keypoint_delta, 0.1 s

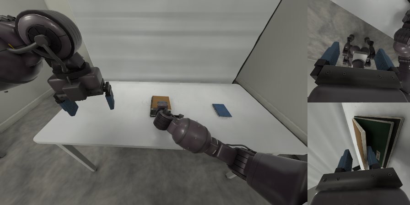R 48 431 446, 4 40 92, -2 92 -40, 40. L -179 207 219, 0 100 0, 97 0 24, 94. Camera 504, 0 67 75, 100 0 0

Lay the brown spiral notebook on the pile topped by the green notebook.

R500494510501539491500530473 L500500500
